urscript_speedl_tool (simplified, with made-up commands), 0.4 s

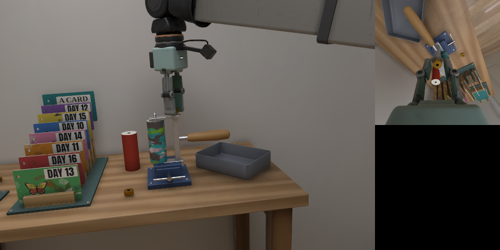R -38 124 696, 0 100 0, -42 0 -91, 30. Camera 299, -1 24 97, 100 6 0

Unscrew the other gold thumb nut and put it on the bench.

speedl(in_tool([0.000, 0.000, -0.001, 0.00, 0.00, 2.03]), a=5)
rq_move(176)
